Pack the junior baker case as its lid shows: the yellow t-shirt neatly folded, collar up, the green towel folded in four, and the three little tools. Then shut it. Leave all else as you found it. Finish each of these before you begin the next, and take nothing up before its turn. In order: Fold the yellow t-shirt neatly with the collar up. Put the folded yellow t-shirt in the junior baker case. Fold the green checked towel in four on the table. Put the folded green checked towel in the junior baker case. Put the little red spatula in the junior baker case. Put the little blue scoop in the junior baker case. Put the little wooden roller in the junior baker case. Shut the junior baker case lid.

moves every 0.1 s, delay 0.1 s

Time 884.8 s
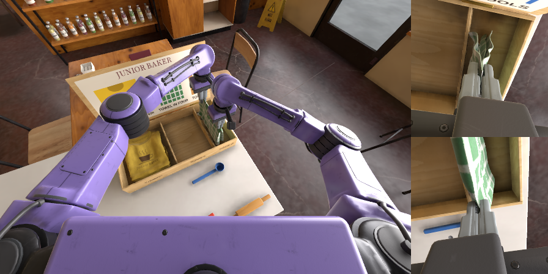C561 R513640343497600506590500544004e586597298 L495640378500600500590500544006e450577308 E500560

hold
hold
hold
hold
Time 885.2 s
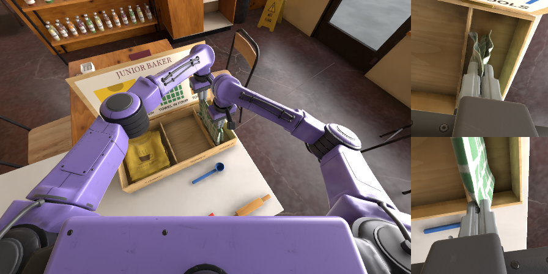C561 R513640343497600506590500544004e586597298 L495640378500600500590500544006e450577308 E500560

hold
hold
hold
hold
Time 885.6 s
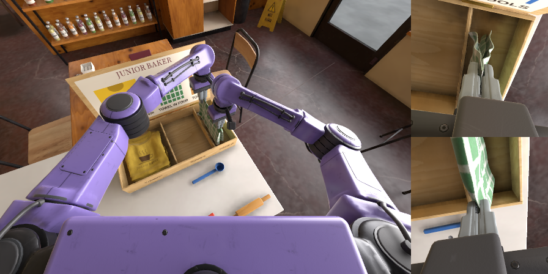C561 R513640343497600506590500544004e586597298 L495640378500600500590500544006e450577308 E500560

hold
hold
hold
hold
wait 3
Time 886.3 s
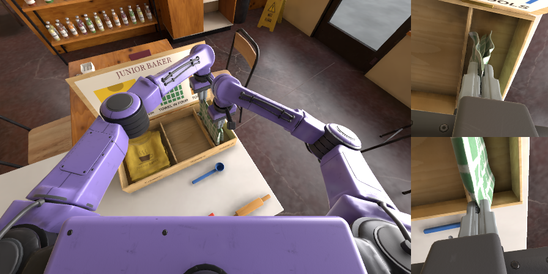C561 R513640343497600506590500544004e586597298 L495640378500600500590500544006e450577308 E500560

hold
hold
hold
hold
